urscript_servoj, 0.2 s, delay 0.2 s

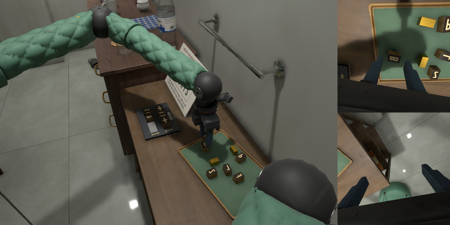R joints 94 37 -86 89 93 -96 52, 870 -175 219, 0 0 -100, 0 -100 0, 110. L joints 95 49 -104 96 92 -79 62, 827 291 63, 1 -1 -100, 26 -97 1, 43. Torso joints 494. Camera 740 -351 711, -4 77 -64, 100 0 -7
servoj([1.6428, 0.6523, -1.5032, 1.5486, 1.6178, -1.6788, 0.9007]) # right
rq_move(0) # right
servoj([1.6595, 0.8511, -1.8129, 1.6820, 1.6015, -1.3754, 1.0853]) # left
rq_move(156) # left
set_torso([0.494])

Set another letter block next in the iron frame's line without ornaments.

servoj([1.6363, 0.8432, -1.8161, 1.6731, 1.5910, -1.3642, 1.0864]) # left
